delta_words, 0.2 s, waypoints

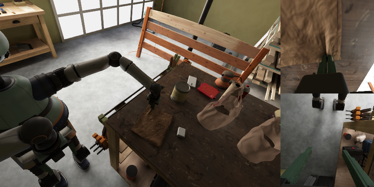R -226 574 179, 0 100 0, 65 0 76, 80. L 173 740 606, 12 97 22, -86 -1 51, 2. Camera 1714, 8 71 70, 99 -12 0

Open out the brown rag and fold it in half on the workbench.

L right 0 tipaway 0 close 2
